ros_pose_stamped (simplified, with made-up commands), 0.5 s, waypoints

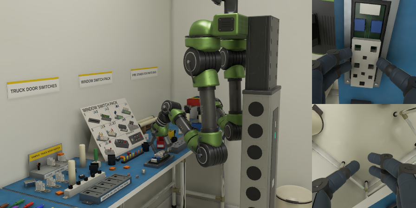R 219 -480 -3, 0 0 -100, 61 79 0, 13, tips 0 -15 146, 12 14 147, -12 15 147. L 349 85 40, -4 -1 -100, 100 1 -4, 35, tips 0 27 145, 12 -25 146, -12 -25 146. Base. Camera -423 1545 545, 47 -87 -16, -88 -48 -1
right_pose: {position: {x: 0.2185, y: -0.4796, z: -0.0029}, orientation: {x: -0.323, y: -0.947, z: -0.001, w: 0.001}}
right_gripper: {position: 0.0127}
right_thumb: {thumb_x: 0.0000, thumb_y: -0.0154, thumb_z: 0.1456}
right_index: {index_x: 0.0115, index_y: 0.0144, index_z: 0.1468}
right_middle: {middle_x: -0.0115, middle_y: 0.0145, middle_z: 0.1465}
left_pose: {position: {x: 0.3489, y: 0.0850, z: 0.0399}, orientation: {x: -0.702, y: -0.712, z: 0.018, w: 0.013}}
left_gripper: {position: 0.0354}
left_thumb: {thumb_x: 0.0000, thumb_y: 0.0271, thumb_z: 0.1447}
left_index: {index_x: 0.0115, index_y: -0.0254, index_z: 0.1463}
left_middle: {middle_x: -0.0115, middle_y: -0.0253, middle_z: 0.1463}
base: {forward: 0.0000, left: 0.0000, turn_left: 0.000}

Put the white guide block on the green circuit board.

right_gripper: {position: 0.0131}
right_thumb: {thumb_x: 0.0000, thumb_y: -0.0156, thumb_z: 0.1456}
right_index: {index_x: 0.0115, index_y: 0.0147, index_z: 0.1469}
right_middle: {middle_x: -0.0115, middle_y: 0.0149, middle_z: 0.1466}
left_pose: {position: {x: 0.3486, y: 0.0855, z: 0.0327}, orientation: {x: -0.702, y: -0.712, z: 0.018, w: 0.013}}
left_gripper: {position: 0.0208}
left_thumb: {thumb_x: 0.0000, thumb_y: 0.0176, thumb_z: 0.1424}
left_index: {index_x: 0.0115, index_y: -0.0180, index_z: 0.1447}
left_middle: {middle_x: -0.0115, middle_y: -0.0179, middle_z: 0.1447}
base: {forward: 0.0000, left: 0.0001, turn_left: 0.000}
